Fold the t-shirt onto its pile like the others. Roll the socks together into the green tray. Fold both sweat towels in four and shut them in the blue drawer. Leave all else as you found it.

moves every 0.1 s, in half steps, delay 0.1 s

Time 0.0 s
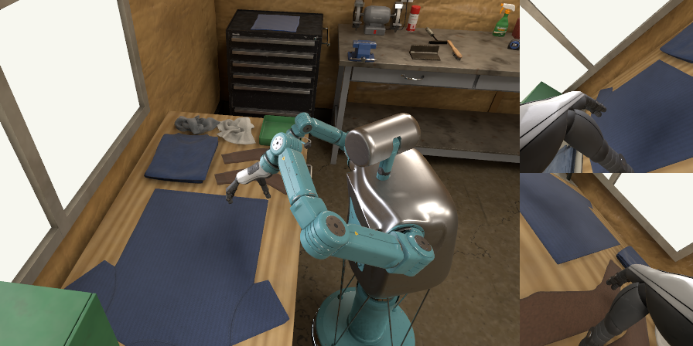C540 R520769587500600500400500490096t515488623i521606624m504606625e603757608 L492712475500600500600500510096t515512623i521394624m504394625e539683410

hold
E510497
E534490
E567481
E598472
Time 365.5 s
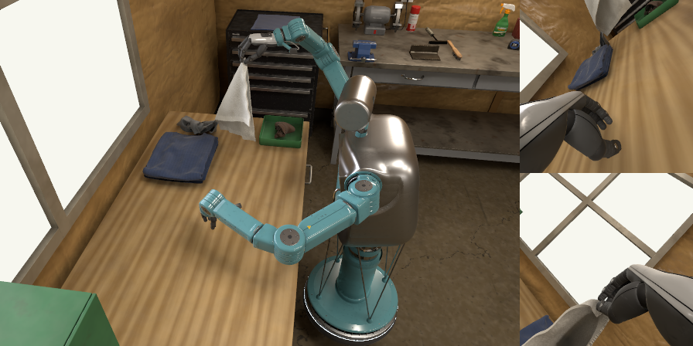C540 R486658604443582494419442491000t518543622i522559625m505556623e571676655 L455770502500600500544500410031t515476624i521430625m504430625e521727439

hold
hold
hold
hold
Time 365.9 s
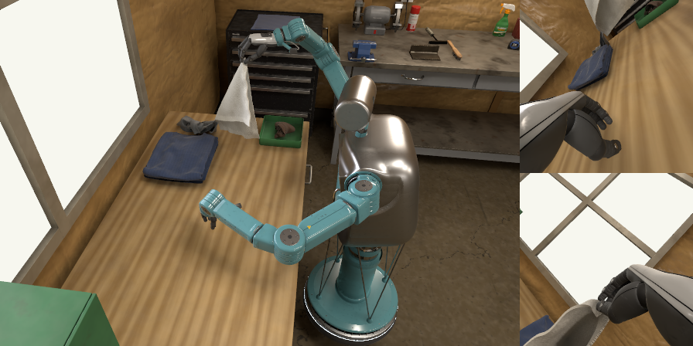C540 R486658604443582494419442491000t518543622i522559625m505556623e571676655 L455770502500600500544500410031t515476624i521430625m504430625e521727439

hold
hold
hold
hold
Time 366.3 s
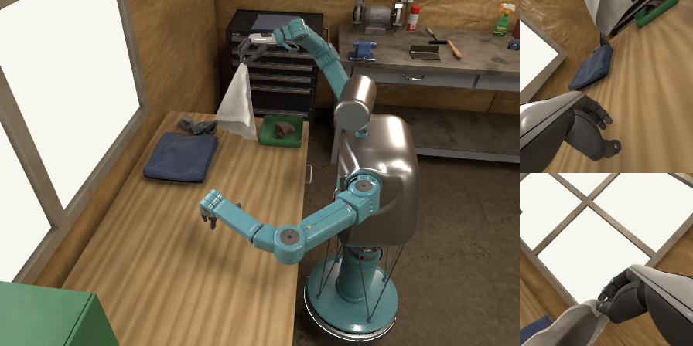C540 R486658604443582494419442491000t518543622i522559625m505556623e571676655 L455770502500600500544500410031t515476624i521430625m504430625e521727439

hold
hold
hold
hold
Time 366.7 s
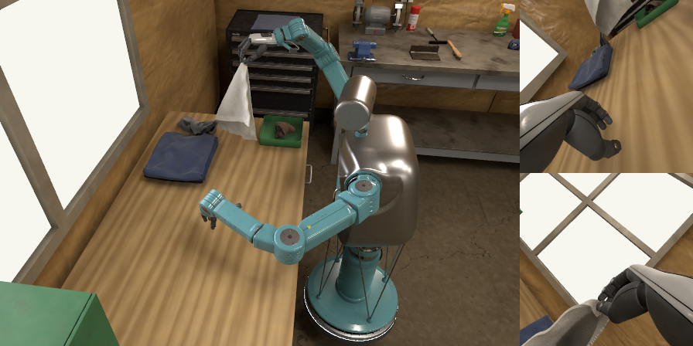C540 R486658604443582494419442491000t518543622i522559625m505556623e571676655 L455770502500600500544500410031t515476624i521430625m504430625e521727439

hold
hold
hold
hold
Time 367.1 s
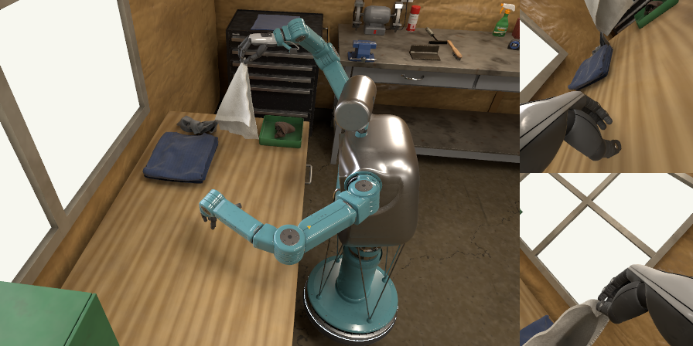C540 R486658604443582494419442491000t518543622i522559625m505556623e571676655 L455770502500600500544500410031t515476624i521430625m504430625e521727439

hold
hold
hold
R498500501 B499500500
R494500500 B497500500
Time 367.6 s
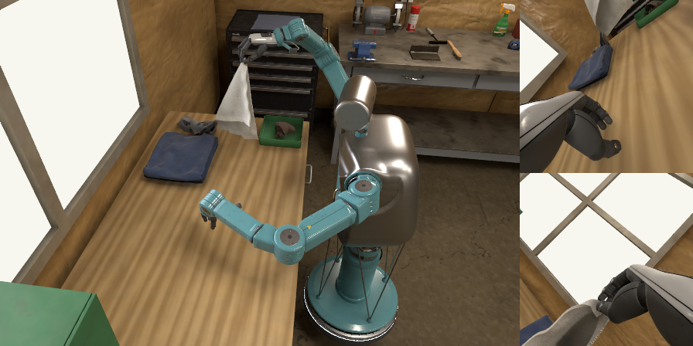C540 R486658604443582494419442491000t518543622i522559625m505556623e571676655 L455770502500600500544500410031t515476624i521430625m504430625e521727439

R492500501 B496500500
R490498501 B494500500
R486498503 B493501500
R484498503 B491501500
